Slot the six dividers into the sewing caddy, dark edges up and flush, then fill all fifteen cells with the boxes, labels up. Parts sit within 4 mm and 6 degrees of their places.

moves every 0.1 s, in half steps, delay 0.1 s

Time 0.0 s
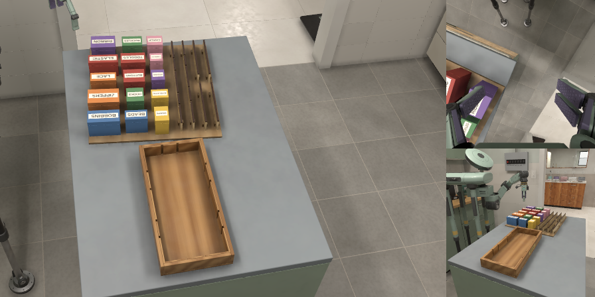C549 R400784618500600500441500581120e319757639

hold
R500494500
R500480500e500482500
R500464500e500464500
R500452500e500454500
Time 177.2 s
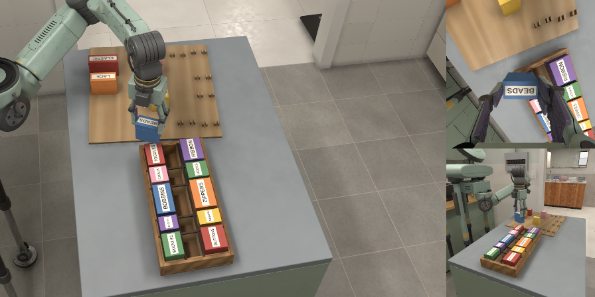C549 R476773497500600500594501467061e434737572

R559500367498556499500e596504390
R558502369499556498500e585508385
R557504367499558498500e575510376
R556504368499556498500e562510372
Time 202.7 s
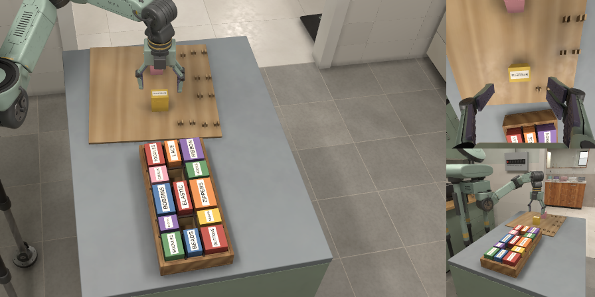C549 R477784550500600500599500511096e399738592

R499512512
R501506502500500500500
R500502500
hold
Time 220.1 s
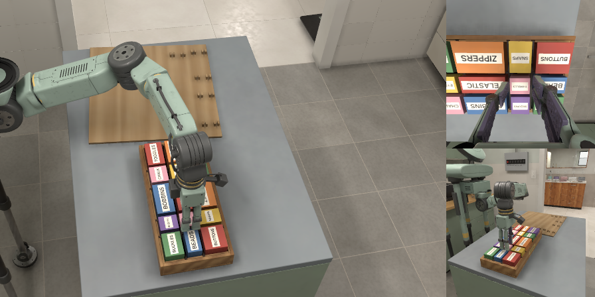C549 R502789444500600500523500403047e461744523

R490450505500500500540
R470440516e483466516
R447442531e477462537
R426460541e475470557
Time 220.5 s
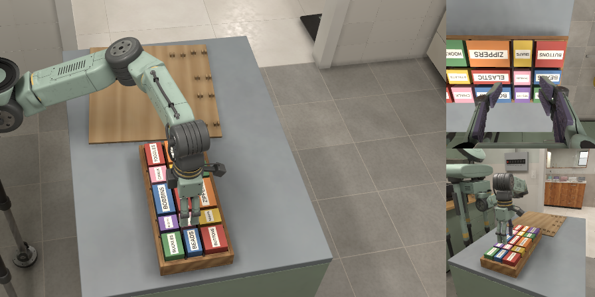C549 R498779446500600500523500403078e458738527

R411476547e474478569
R416492547e475486566
R431498538e479492552
R455500525
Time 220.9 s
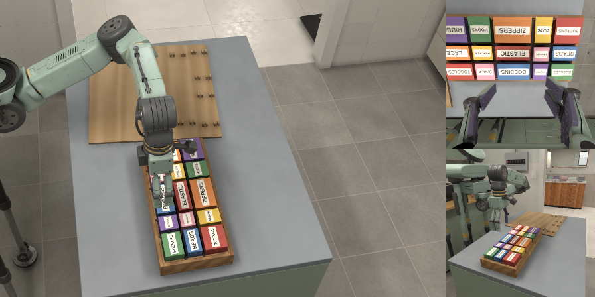C549 R481774456501600500523499403089e453734541

R478500512
hold
R498502501
hold
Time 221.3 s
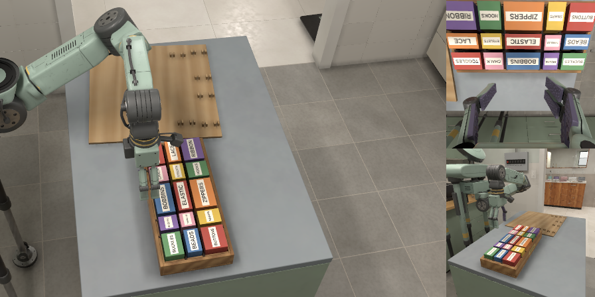C549 R476774458501600500523500403090e452734543

hold
hold
hold
hold
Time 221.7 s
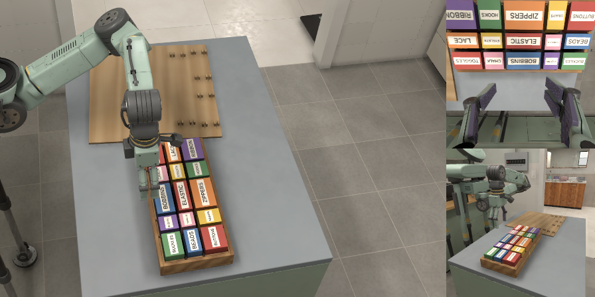C549 R476774458500600500523500403090e452734543

hold
hold
hold
hold
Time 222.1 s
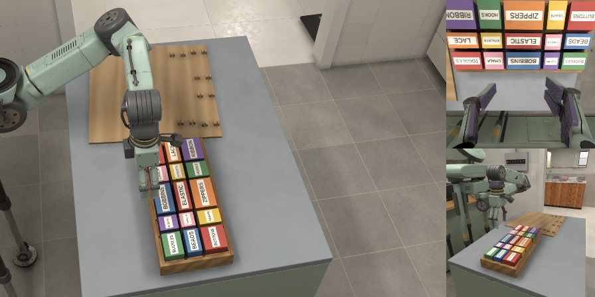C549 R476774458500600500523500403090e452734543

done
